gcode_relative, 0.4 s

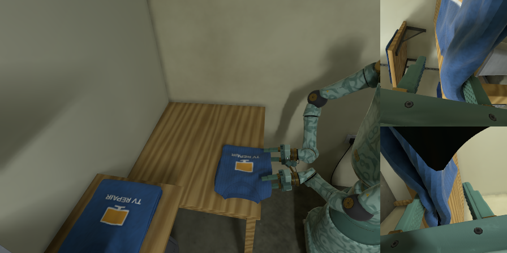R 502 -114 39, 98 -1 -18, 18 -1 98, 59. L 508 75 40, 97 20 -16, -16 0 -99, 55. Base. Camera 571 818 1042, 27 -72 -64, -96 -25 -12

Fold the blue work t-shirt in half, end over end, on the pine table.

T1 G91 G1 X-0.4 Y0.4 Z9.9 A-0.1 B0.2 C0.0 S52.6
T2 G91 G1 X-1.1 Y-0.1 Z9.5 A0.1 B-0.2 C0.0 S47.3
